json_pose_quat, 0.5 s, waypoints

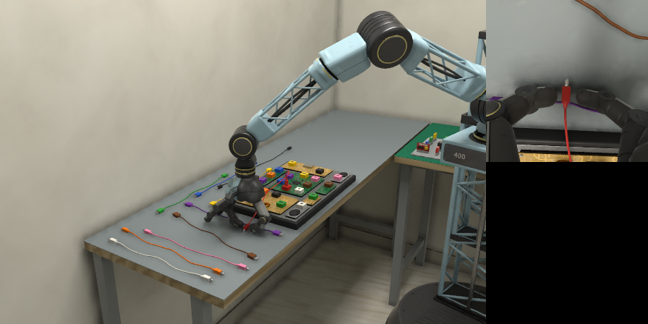R 728 -429 6, 1 0 -100, 26 -97 0, 23, tips 0 -25 158, 30 124 157, 0 22 160, -30 125 157. Base. Camera 1614 588 739, -61 -71 -36, -75 66 -3
{"arm": {"position": [0.728, -0.429, 0.006], "rotation": [0.001, 0.992, 0.129, 0.002], "gripper": 0.023, "thumb": [0.000, -0.025, 0.158], "index": [0.030, 0.124, 0.157], "middle": [0.000, 0.022, 0.160], "ring": [-0.030, 0.125, 0.157]}, "base": [0.000, 0.000, 0.000]}

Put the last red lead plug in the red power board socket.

{"arm": {"position": [0.728, -0.429, 0.003], "rotation": [0.002, 0.992, 0.129, 0.002], "gripper": 0.014, "thumb": [0.000, -0.020, 0.158], "middle": [0.000, 0.017, 0.160]}}
